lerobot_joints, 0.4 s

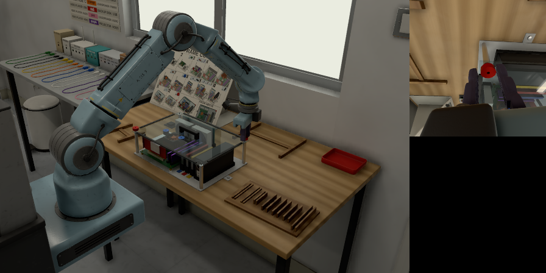R joints 9 44 -5 88 -10 56 43, 624 -122 116, 0 0 -100, -96 -27 0, 28. Torso joints 473. Base. Camera -358 -864 742, 64 61 -46, 69 -72 0
{"j1.pos": 8.7, "j2.pos": 44.4, "j3.pos": -5.4, "j4.pos": 88.1, "j5.pos": -9.9, "j6.pos": 55.6, "j7.pos": 43.5, "grip.pos": 38, "t1.pos": 472.6, "forward.pos": 0.0, "left.pos": 0.0, "turn_left.pos": 0.0}

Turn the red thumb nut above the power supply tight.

{"j1.pos": 18.0, "j2.pos": 43.5, "j3.pos": 10.2, "j4.pos": 90.6, "j5.pos": -24.0, "j6.pos": 54.3, "j7.pos": 1.6, "grip.pos": 38, "t1.pos": 471.9, "forward.pos": 0.0, "left.pos": 0.0, "turn_left.pos": 0.0}
